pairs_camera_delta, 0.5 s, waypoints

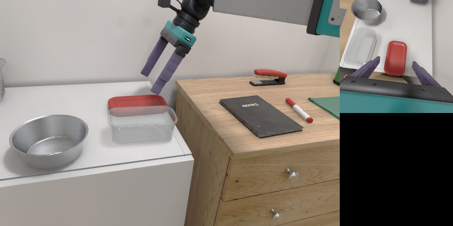R -54 -95 761, -53 80 28, -29 -48 82, 118. Camera 381, 8 -87 -49

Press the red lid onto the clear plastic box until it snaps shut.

position x=-23 y=+35 z=+13 rotation rx=+0.1 ry=+0.4 rz=+0.2
